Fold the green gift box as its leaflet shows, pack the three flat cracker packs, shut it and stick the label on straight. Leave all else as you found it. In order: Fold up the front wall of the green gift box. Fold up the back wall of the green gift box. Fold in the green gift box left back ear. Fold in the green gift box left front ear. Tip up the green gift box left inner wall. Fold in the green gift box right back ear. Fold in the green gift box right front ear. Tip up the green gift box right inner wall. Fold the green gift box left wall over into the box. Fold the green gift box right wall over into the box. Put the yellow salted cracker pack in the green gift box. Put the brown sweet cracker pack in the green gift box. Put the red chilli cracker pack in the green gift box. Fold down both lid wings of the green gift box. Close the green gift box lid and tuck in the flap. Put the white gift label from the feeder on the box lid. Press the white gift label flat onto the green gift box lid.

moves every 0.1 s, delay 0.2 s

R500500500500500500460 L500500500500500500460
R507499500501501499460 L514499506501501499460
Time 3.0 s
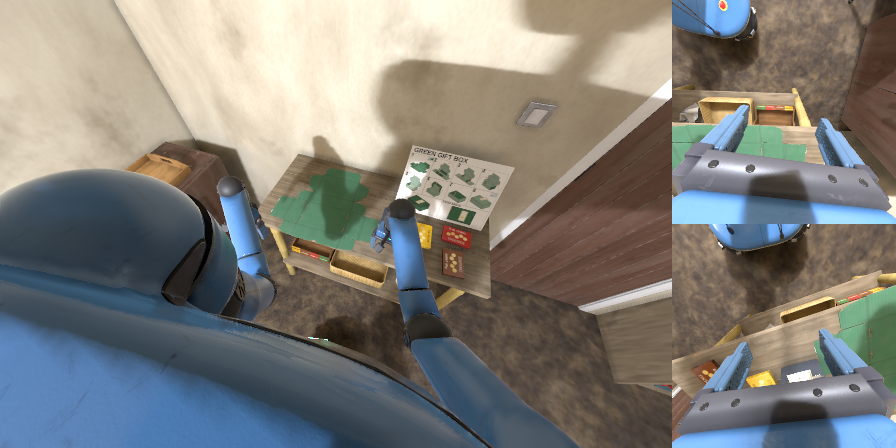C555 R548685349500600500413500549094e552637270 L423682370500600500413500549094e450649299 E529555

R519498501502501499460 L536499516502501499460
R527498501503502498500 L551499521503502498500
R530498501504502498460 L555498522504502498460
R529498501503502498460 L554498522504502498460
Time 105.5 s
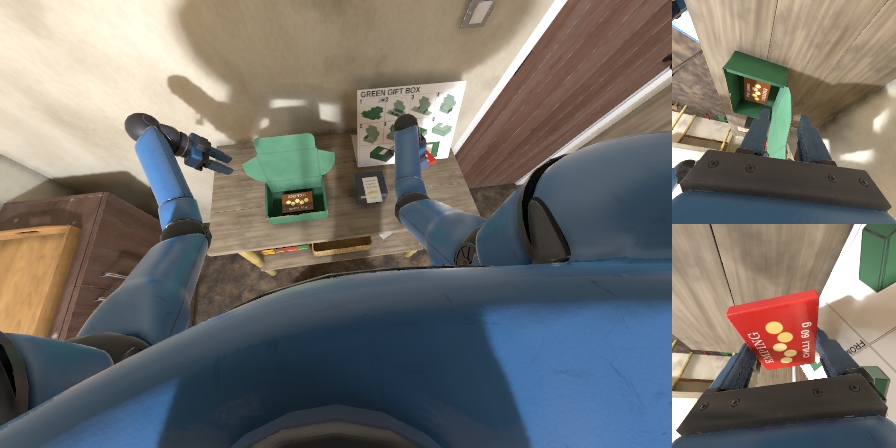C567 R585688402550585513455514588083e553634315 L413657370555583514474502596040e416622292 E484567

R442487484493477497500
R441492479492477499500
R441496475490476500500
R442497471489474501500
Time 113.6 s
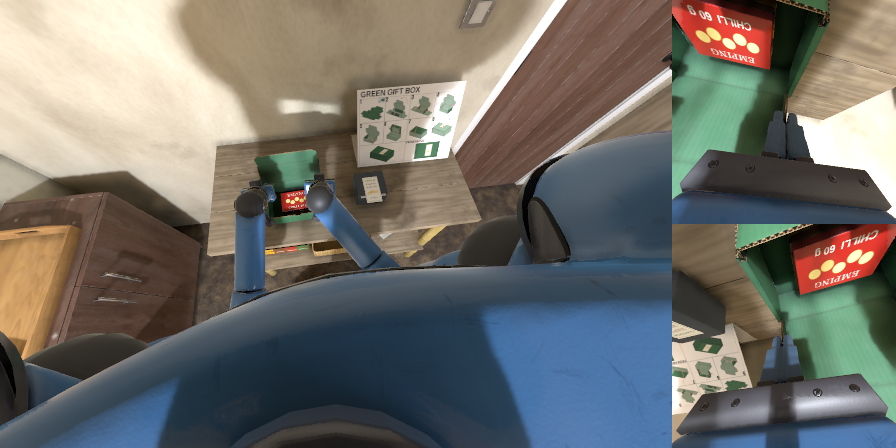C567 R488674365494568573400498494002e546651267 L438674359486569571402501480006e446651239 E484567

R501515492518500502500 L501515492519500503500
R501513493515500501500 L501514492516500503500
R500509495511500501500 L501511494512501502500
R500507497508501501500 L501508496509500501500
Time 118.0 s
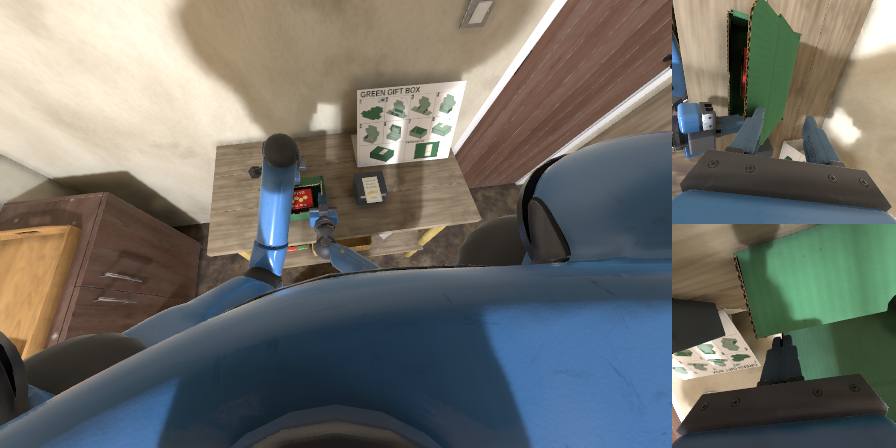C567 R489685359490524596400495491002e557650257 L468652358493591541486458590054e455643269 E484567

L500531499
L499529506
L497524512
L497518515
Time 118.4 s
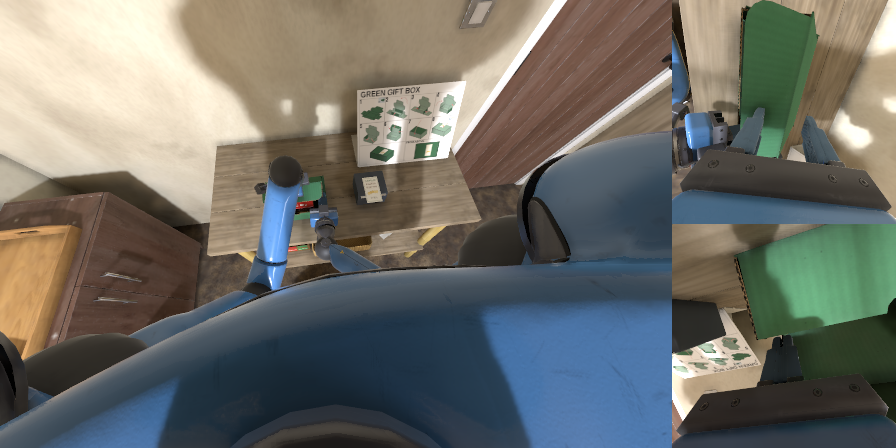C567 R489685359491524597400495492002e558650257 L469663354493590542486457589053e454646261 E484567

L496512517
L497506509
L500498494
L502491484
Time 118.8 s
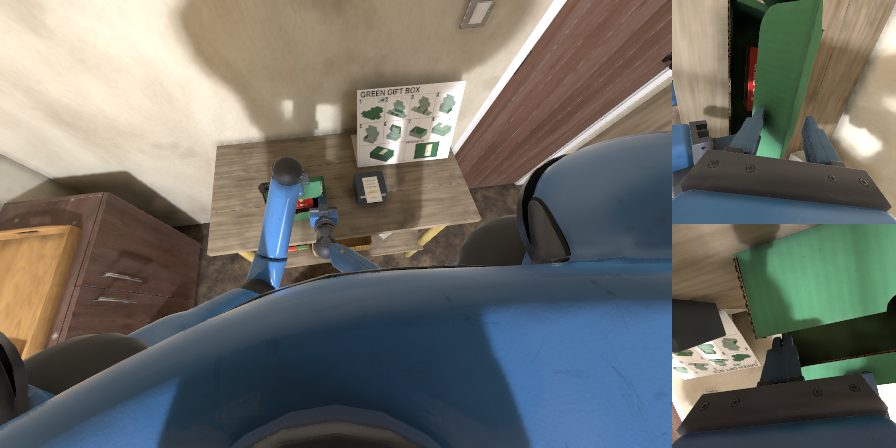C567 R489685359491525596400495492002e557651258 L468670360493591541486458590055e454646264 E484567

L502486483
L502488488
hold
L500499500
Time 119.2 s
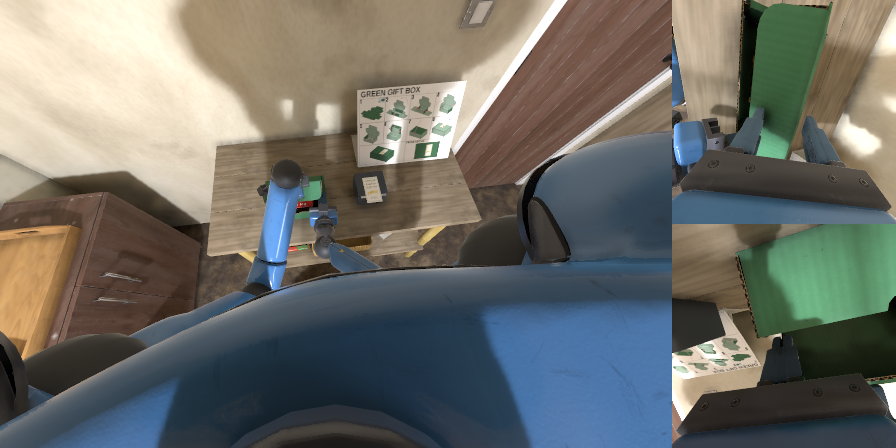C567 R489685359491524597400496492002e557651257 L469667355493591542486458590054e454647260 E484567

hold
hold
hold
R500500500500500500518
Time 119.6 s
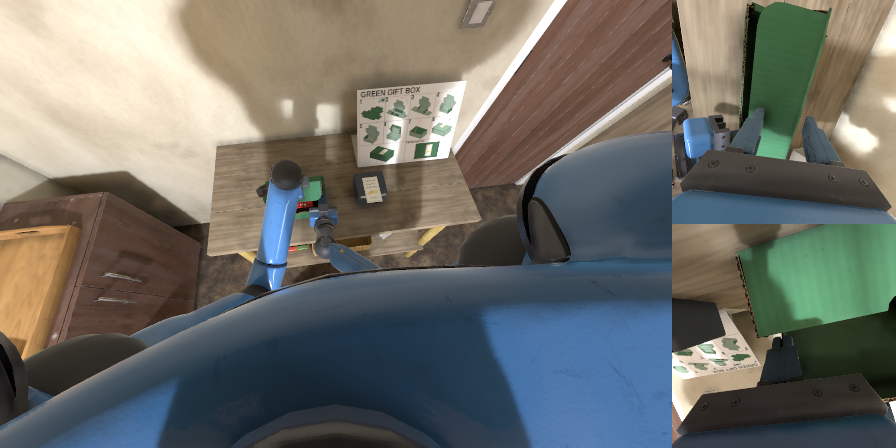C567 R489685359491525597400496492002e557650257 L469666354493591542486458590054e454647260 E484567

hold
hold
hold
hold
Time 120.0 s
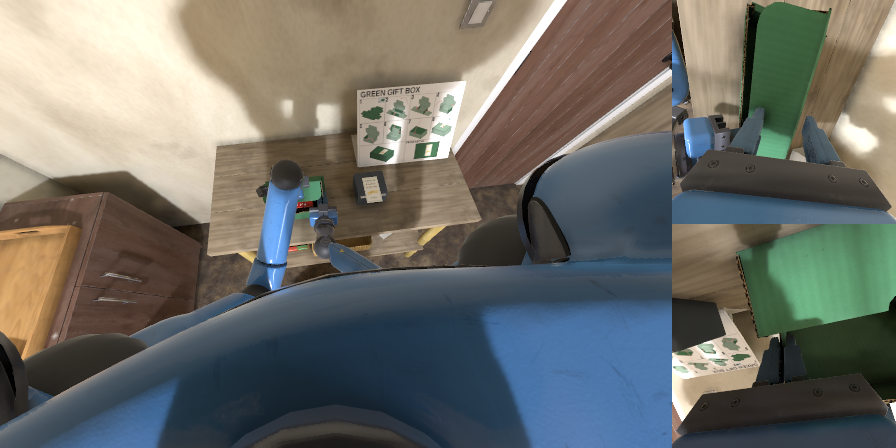C567 R489685359491525597400496492016e557651258 L469666354493591542486458589054e454647260 E484567

hold
R501496489
R503492469
R509494471498495499480
R517502494494485496500
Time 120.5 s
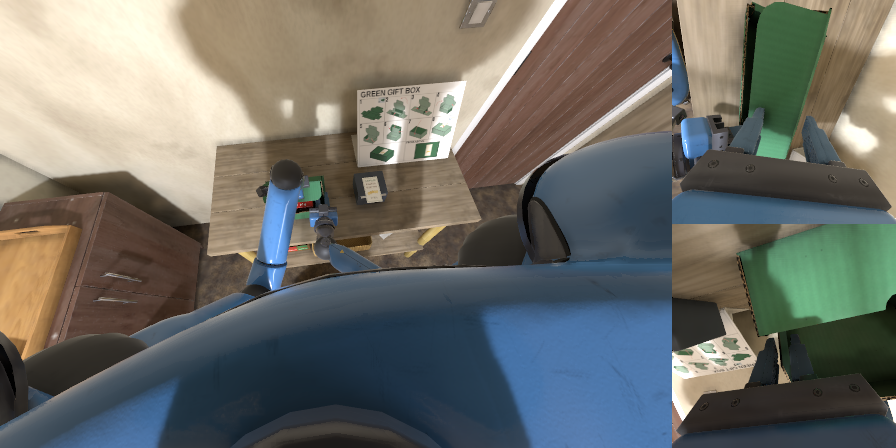C567 R489684357491525596400496492020e558650257 L469666354493591542486458589054e454647260 E484567

R514507518493483495500
R502508534496488497500
R495508534498494498500
R495507519499498499500
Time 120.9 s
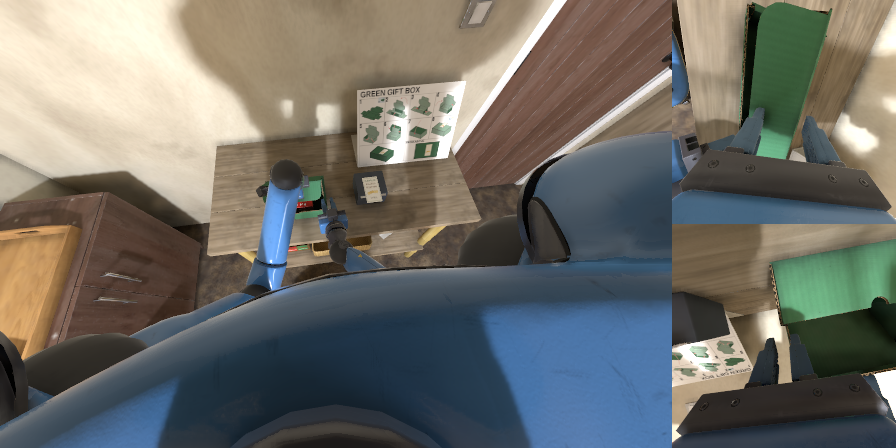C567 R494684354476532592403499476016e566648248 L469665354493591542486458589054e453647260 E484567

R498507506 L498503501500502500490
R499507501 L496506502500505500500
R500508500 L495512504498506500483
L495517509495503500500
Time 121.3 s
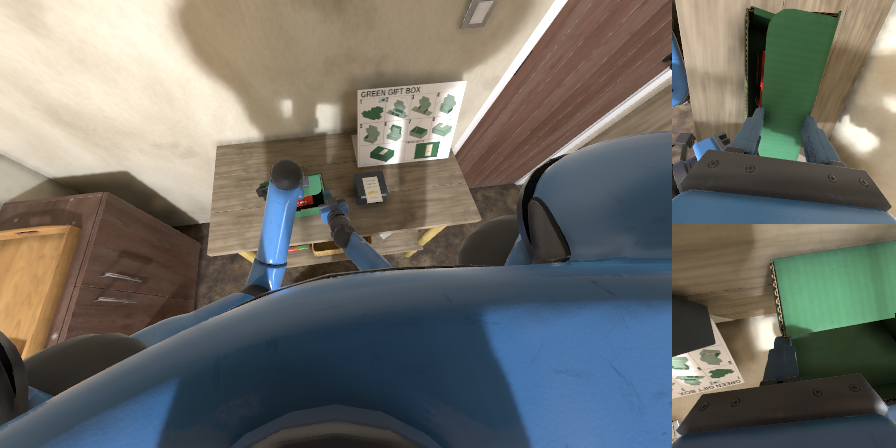C567 R493687363472534590405500470000e560650251 L469666354494590542487457590054e454647259 E484567

L496518513493500500500
L497520513491500499500
L498517511498500499500
L499517502508500501500
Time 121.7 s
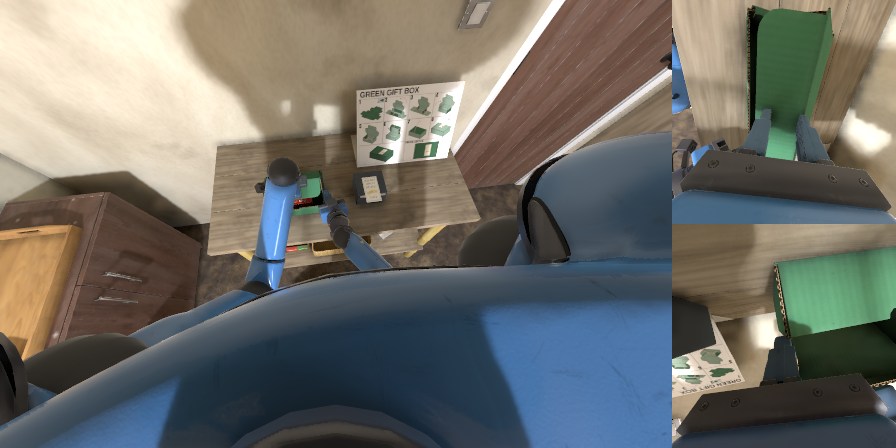C567 R492688364472533590405500470000e559650253 L467670358496592539492461592036e453646264 E484567

L501520493516500502500
L502520490520499502500
L502520491521500502500
L501520493520500502500
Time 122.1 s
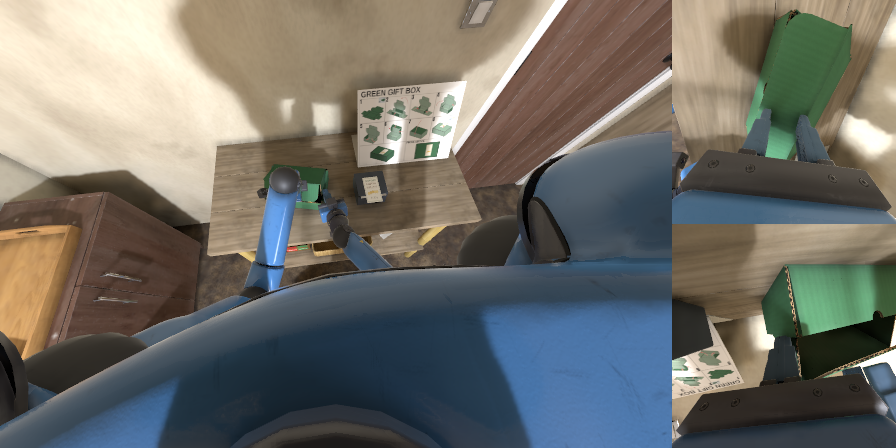C567 R492688364472533590405499470000e559650252 L467676357495588548492452587037e452648255 E484567

L501517494511500501505
L502511494498501500500
R505502497 L501507494486500499515
R511494495 L501504493477500498500
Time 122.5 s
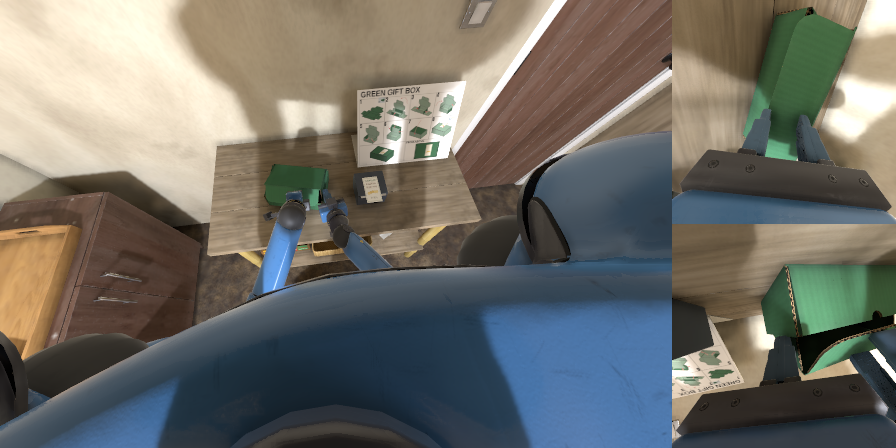C567 R492688364472533590405500470000e559650252 L467684354493573568493431572037e448651239 E484567

R520484488 L501506493476500498506
R527470479 L502511492479500498500
R533465472 L501513493483500498500
R534463470 L501513495486500498500
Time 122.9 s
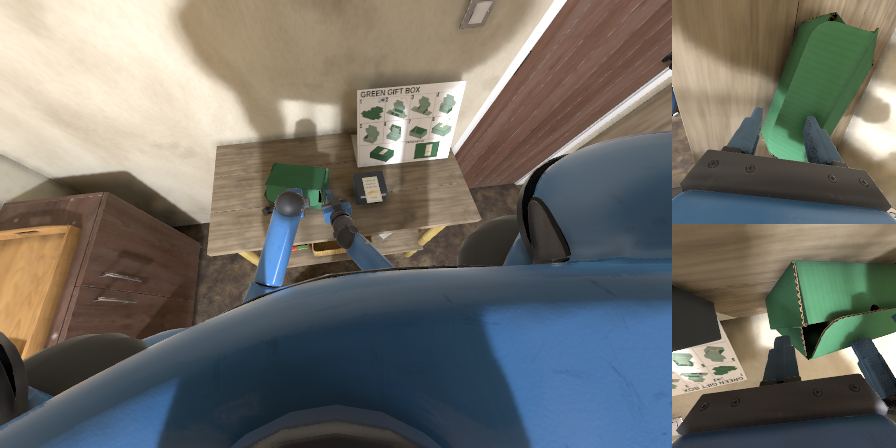C567 R496684361472534590405500470000e563649247 L468687350495589546492454588058e450650248 E484567

R526471477 L500513497490500499500
R512486490 L499512499
L500509500
R500501503 L500507501
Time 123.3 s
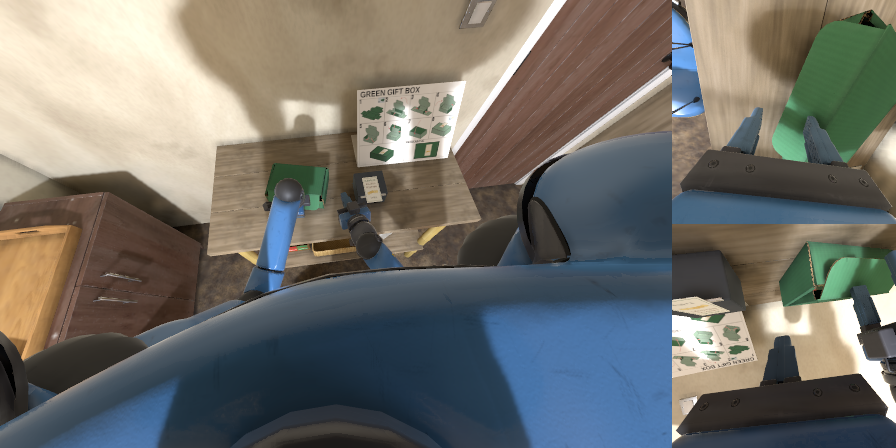C567 R509669349472534590405500470000e572643232 L468692349497596527491473596058e451648256 E484567

L499497501
L498479502
L493468509499500500460
L485470517499500500460
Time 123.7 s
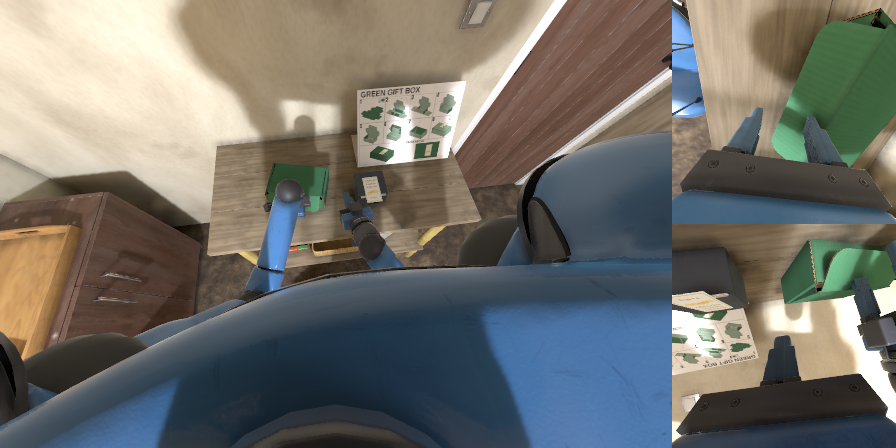C567 R510669348472534590405500470000e573642231 L468692348497596527491473596058e452648256 E484567

L477476526499500500460
L471482533
L468484536
L467484537499500500460
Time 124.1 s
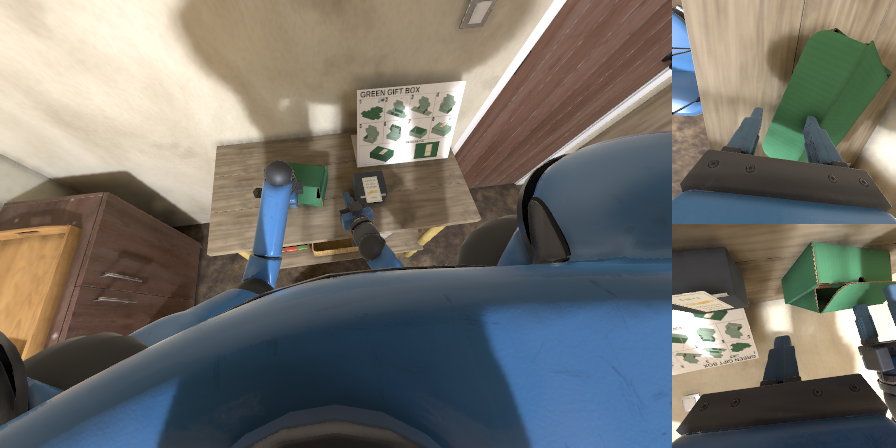C567 R510669349472534590405500470000e572642231 L462680355498597525491475596058e451645265 E484567

L475487527499500501470
L489493512
L498498502501500500500
hold
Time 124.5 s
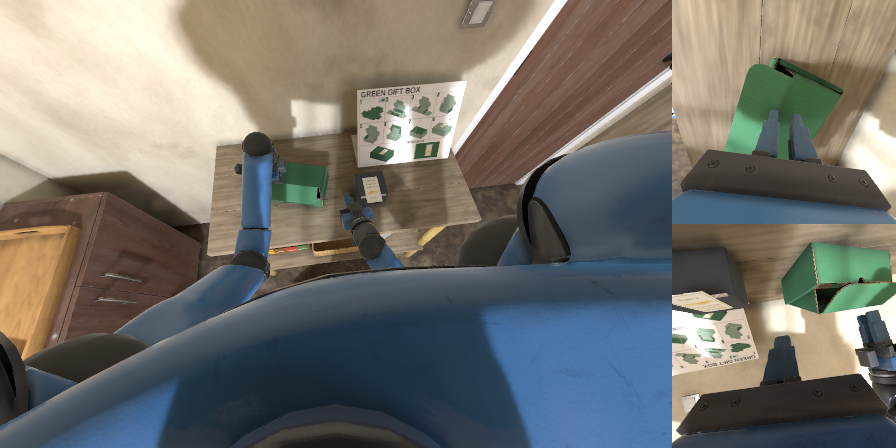C567 R510669348472534590405500470000e573642230 L449674370498597523491477597018e448638279 E484567

hold
hold
hold
R498503505497495497540 L503497494504502500540
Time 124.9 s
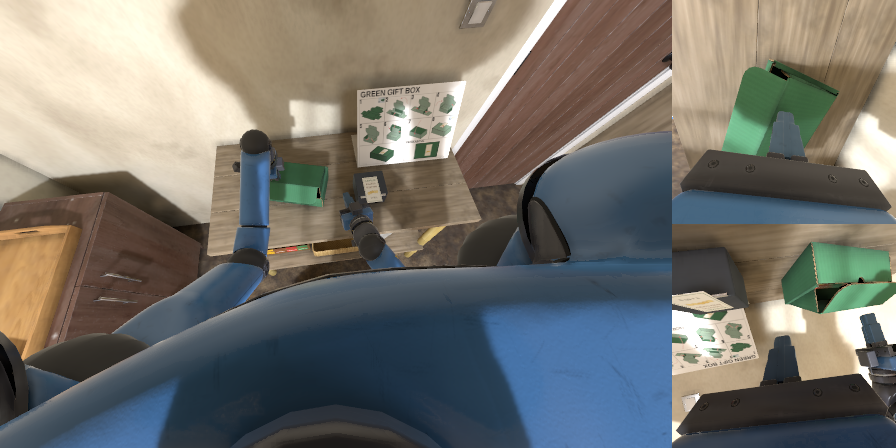C567 R510669349472534590405500470000e573642231 L448673371498597524491476597000e447638280 E484567

R495506510495491494540 L506493487509505500540
R494505512495490493540 L507491484511506500540
R493505511494489493540 L507491484510506500540
R493506513493488492540 L507491483511506500540
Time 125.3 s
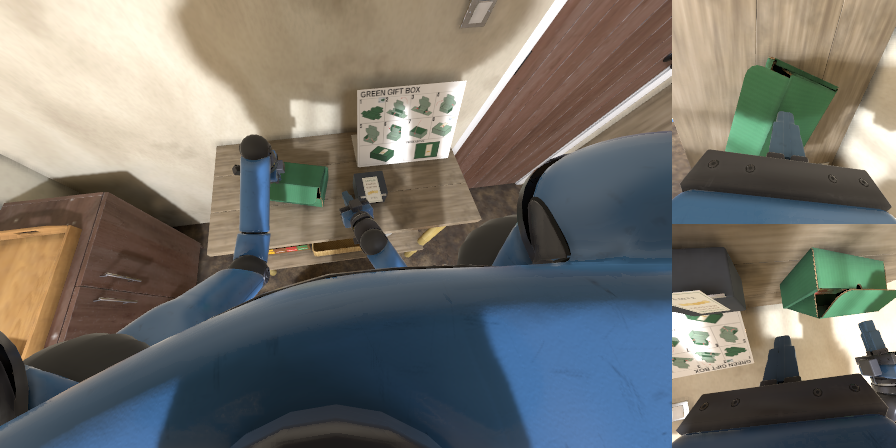C567 R509670351468539586407503464000e568643231 L449672368499595530495470595000e448641274 E484567

R490510520490483489540 L510489478516508499540
R487513525488477486533 L513491475520510499540
R487513526487474484500 L510507483519509499535
R488513527486474483500 L507525495516505499500
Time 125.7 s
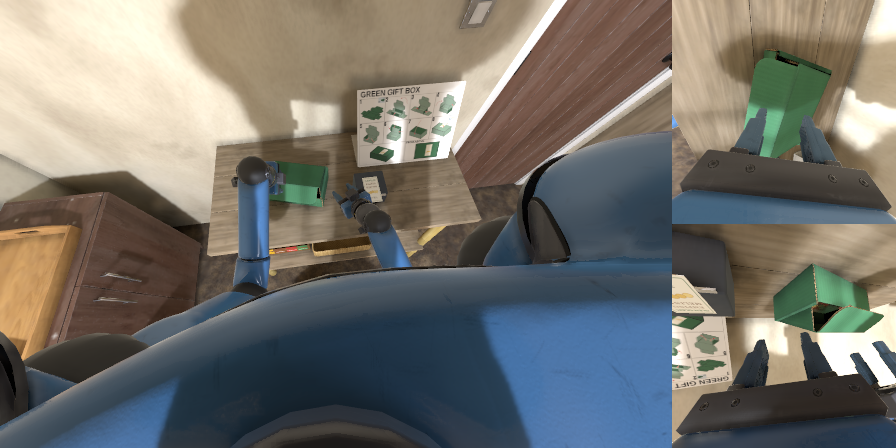C567 R506674358458553573417509445053e558648240 L453667360503587549504451587055e447648258 E484567

R489513528485474482500 L504533507512502499500
R490513528485474482500 L503533514508501499500
R491513527485475483500 L502525517
R491513525486477484500 L502514517
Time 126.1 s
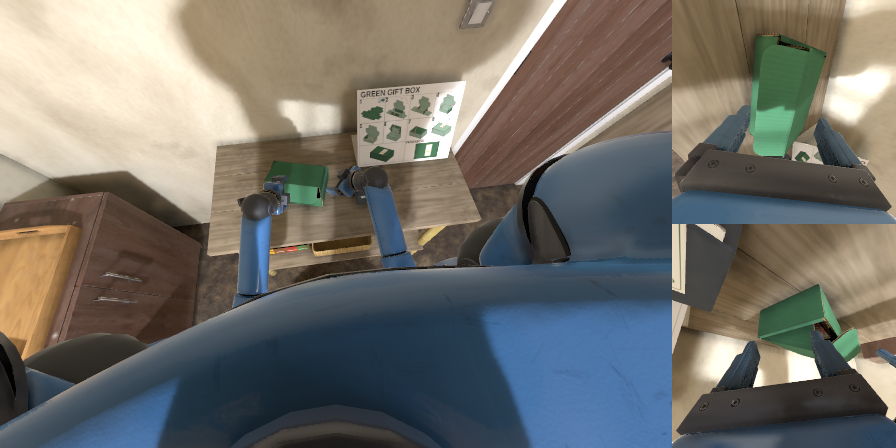C567 R501680370451577541448512415072e548651271 L457675357509573568510432572090e447651240 E484567

R491513518490483488500 L502500512
R490515511494489493500 L501489507
R491515504 L501479504
R494512501500499499500 L501474504
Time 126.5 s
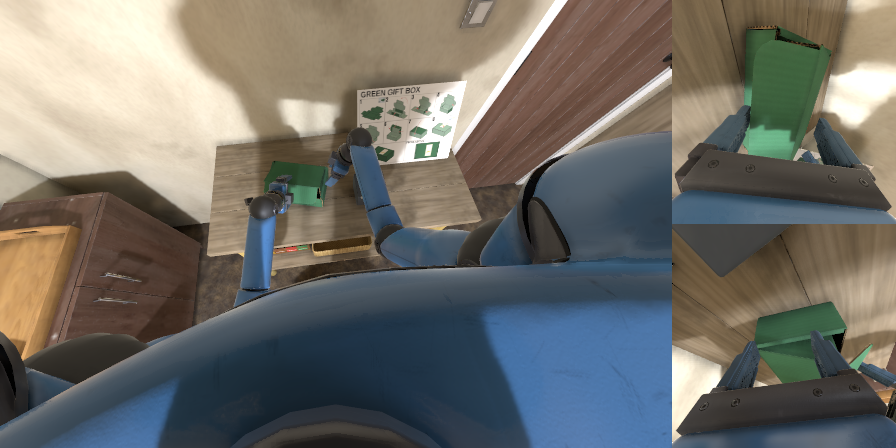C567 R496686380462592509481502402072e540643298 L458681363510571570510429570090e447650242 E484567

R498510500 L501473507
R499508500 L501474509
R500507500 L502476511
L501480510
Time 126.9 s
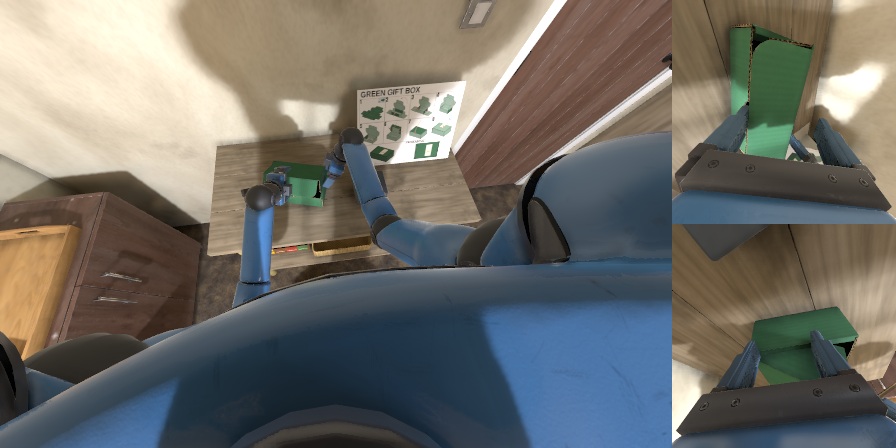C567 R494691383464593505486500401072e538640303 L458671366510571570510429570090e447650248 E484567

L499487500498500500500
L498492488496500501480
L498492484493500501500
L498491487491500501464
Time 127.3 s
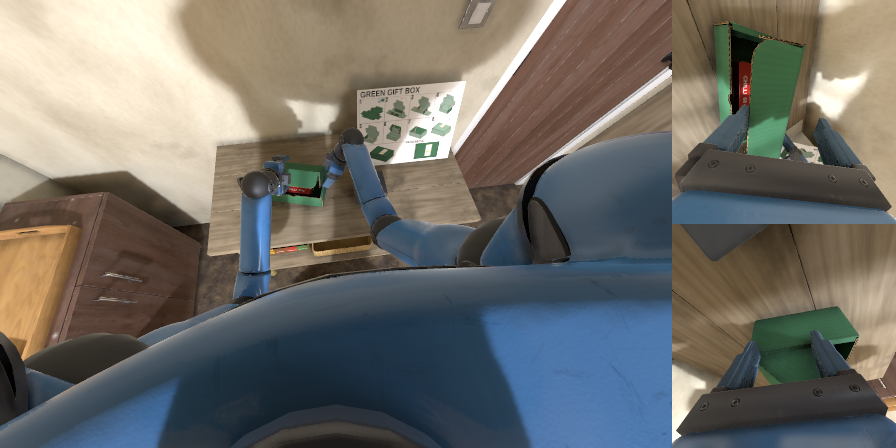C567 R493691383464593505486500401072e538640304 L458662368510571569510430571090e447649253 E484567

L498491496490500501500
L500494506490500501500
L502500517490500502500
L503504524490500502500
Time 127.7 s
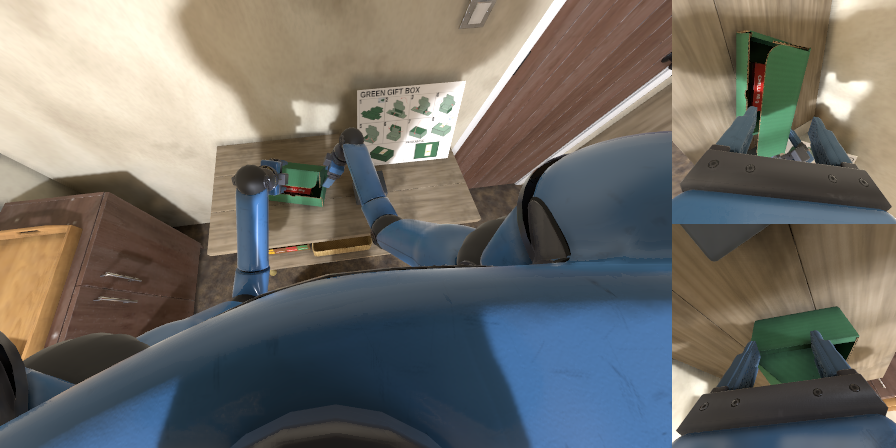C567 R493691383464593505486500401072e538640304 L457658363509579560512439578066e448648257 E484567

L502503517
L500501506498500500500
hold
hold
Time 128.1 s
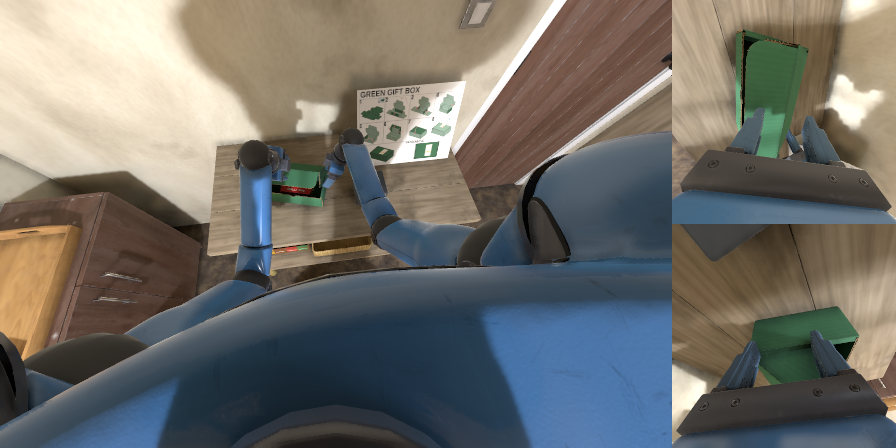C567 R493691383464593505486500401072e538641303 L458658370507586550513450585054e449644269 E484567

L500501502
hold
L500506502
L500516502501500500500
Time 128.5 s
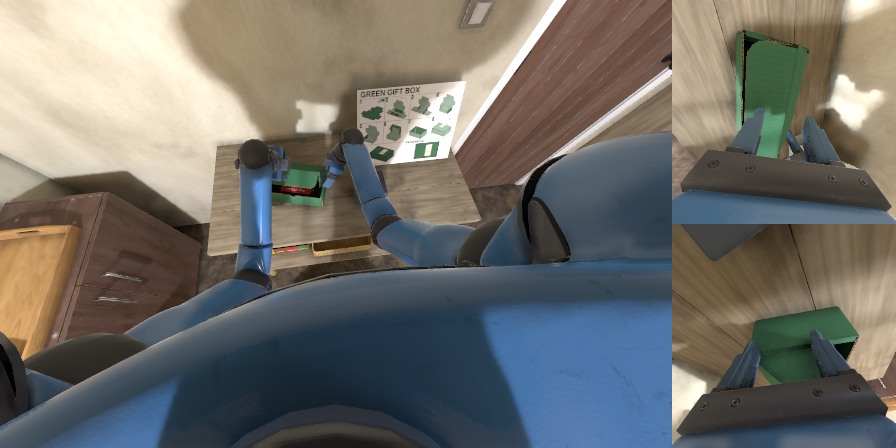C567 R493691383464593505486500401072e538640304 L458658370507587550513450586054e449644270 E484567

L500521502500500500496
L500519503498500500500
L500516504497500500500
L500514505
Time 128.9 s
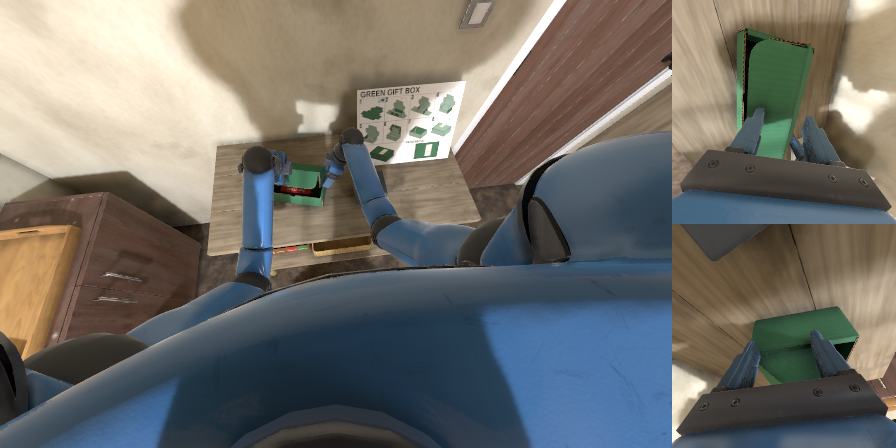C567 R493691383464593505486500401072e538640304 L459665370507587550513450586054e449644268 E484567

L501514507498500500487
L501514510496500501500
L501513512494500501500
L501511514494500501500
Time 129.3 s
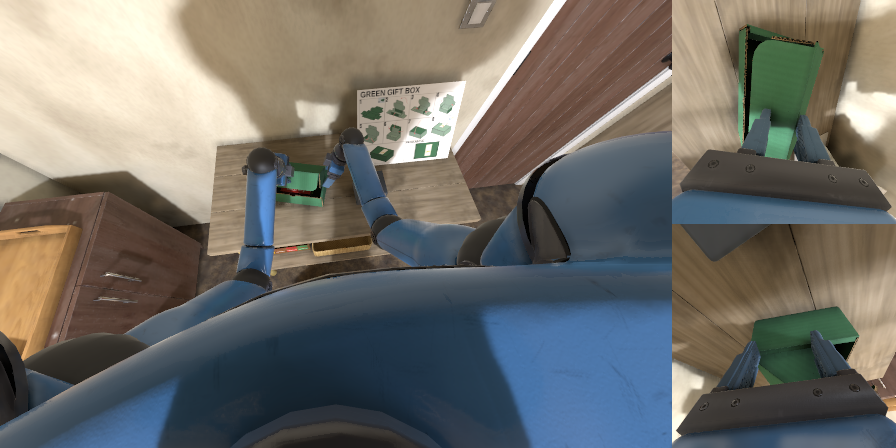C567 R493691383464593505486500401072e538640304 L459671372507589546513454588037e449644269 E484567

L501511511499500500500
L500513503507500499500
L499515496514500498500
L499517494518500497500
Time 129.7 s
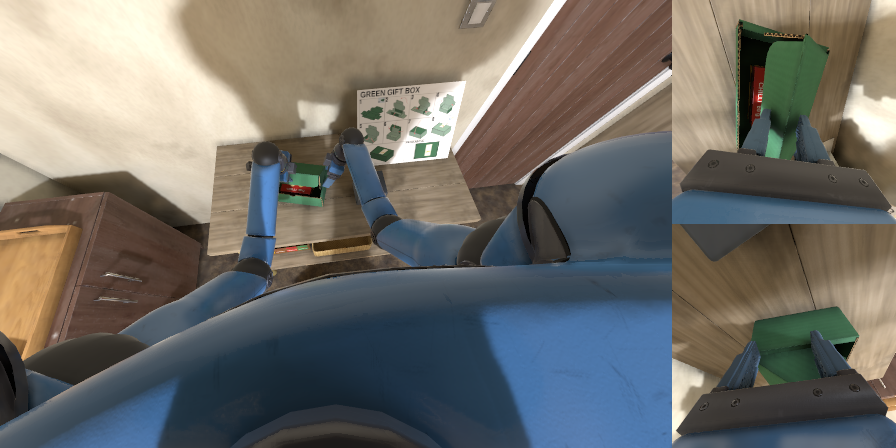C567 R493691383464593505486500401072e538640304 L459675376506590542513457589037e450641275 E484567

L499518495519500497500
L499518497519500497500
L499514497511500498505
L499509496497500500500
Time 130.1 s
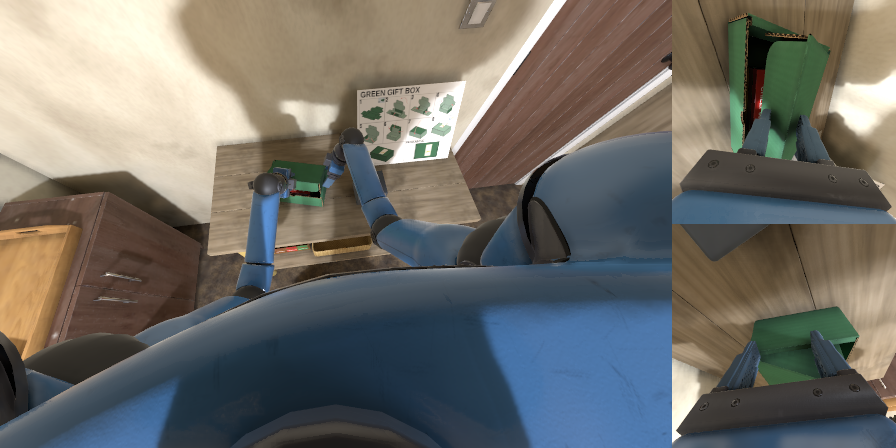C567 R493691383464593506486500401072e538640304 L459682373509577564511436576037e448648259 E484567

L499505498492500501500
L500503500495500501500
L500503501
hold
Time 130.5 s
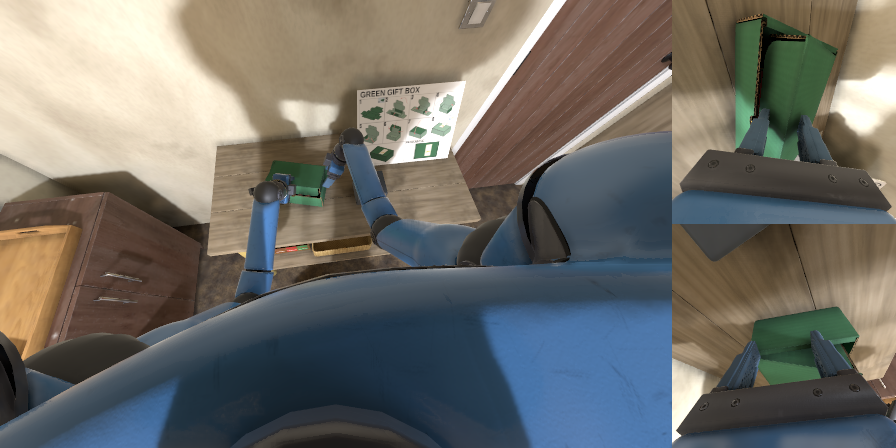C567 R493691383464593505486500401072e538640304 L458685371509577563511436576043e448649255 E484567

hold
L500501502500500500497
L500501502500500500496
L500501502500500500509
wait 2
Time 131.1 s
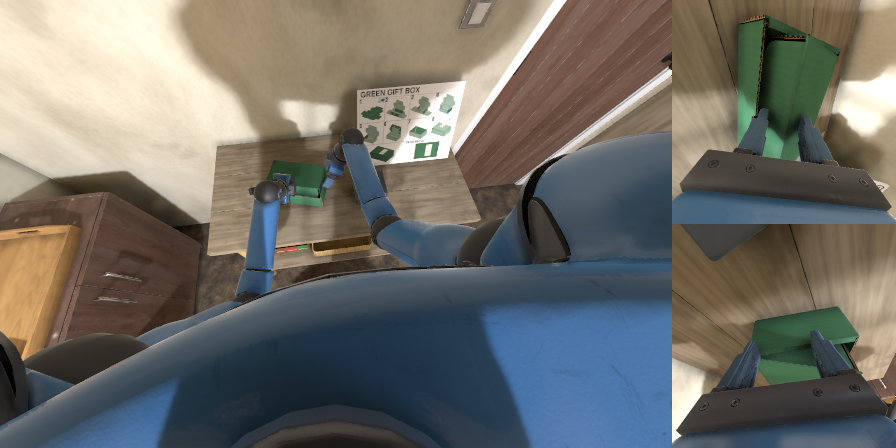C567 R493691383464593506486500401072e538640304 L459686371509578562511437577041e448648255 E484567

L499503498488500502510
L499505495478500503516
L499509494478500503500
L499513494482500503500
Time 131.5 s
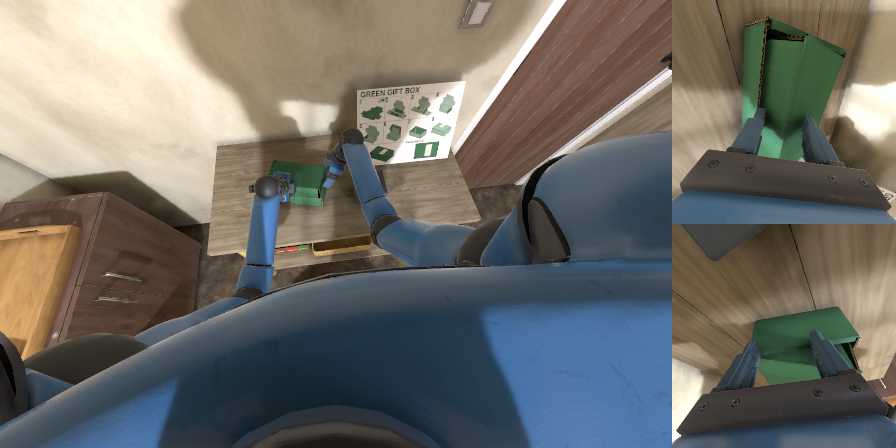C567 R493691383464593506486500401072e538640304 L458686370508585553513447584058e448648258 E484567

L499515495485500502500
L499514497488500501500
L499512499493500501500
L499510501
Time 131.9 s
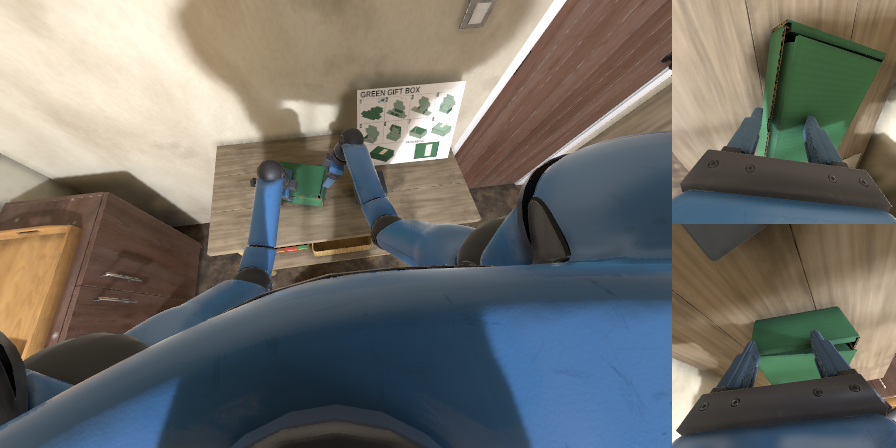C567 R493691383464593506486500401072e538640304 L458691367504595530514470594058e449644270 E484567

hold
R501504499499500499478 L499501502499500500500
R505493498 L499484504
R511479495499501499460 L497465510499500500460
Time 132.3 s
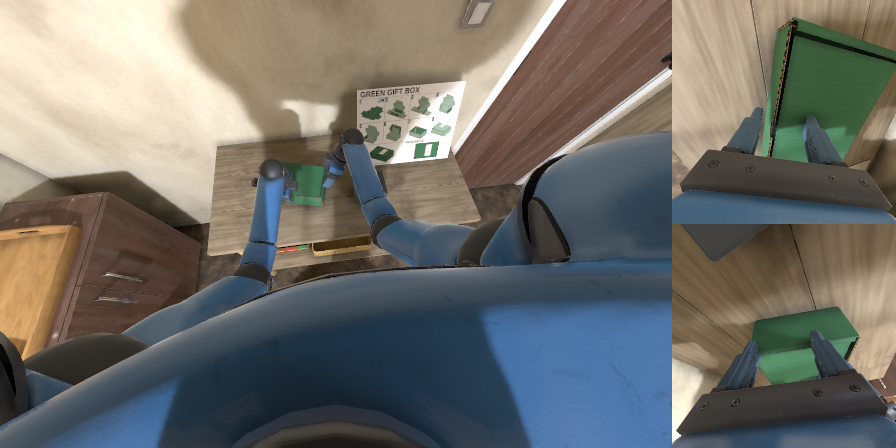C567 R493691383464593506486500401072e538640304 L458694367504596527514473595058e449643272 E484567

R516469488500501500460 L492462526499500500460
R519469478500500500473 L487470542499500500460
R521471472500500500500 L485474552
R520474472 L484478552500500501460
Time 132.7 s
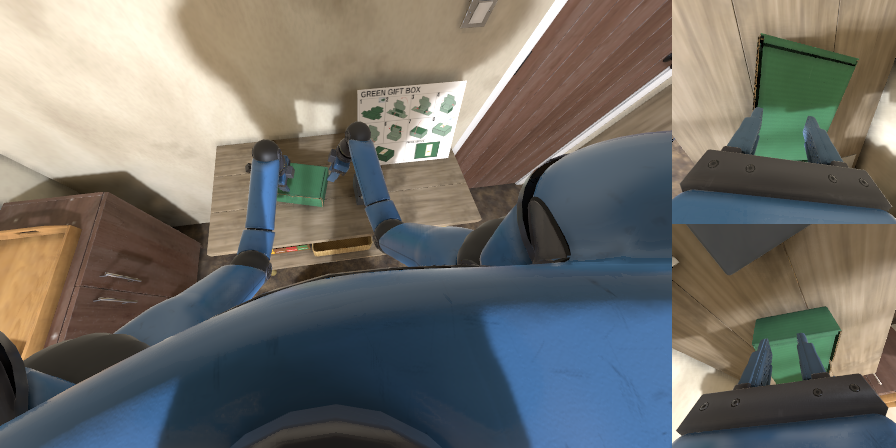C567 R499682378464593505485500401029e540642300 L455681374504597525514475596053e449639278 E484567

R512484482 L490487532500500501469
R504495493 L497495511
hold
L500500499
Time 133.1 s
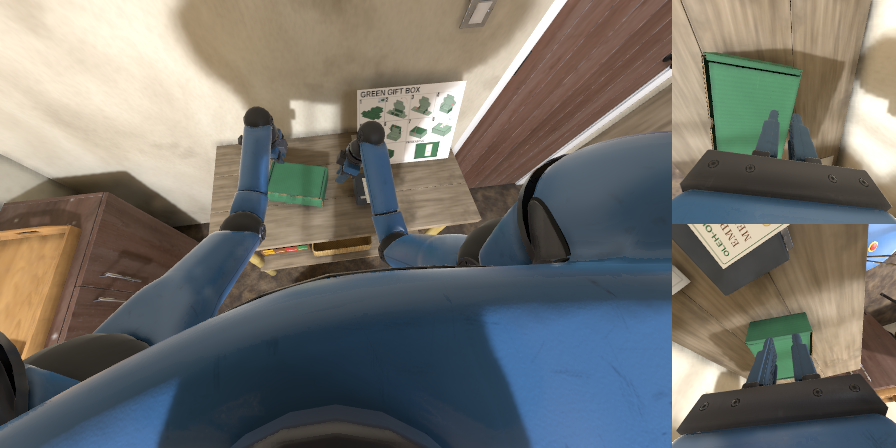C567 R505673369464593506485500401024e543645292 L450673391503597523515476596018e447624298 E484567

hold
hold
hold
L479500496500488500500
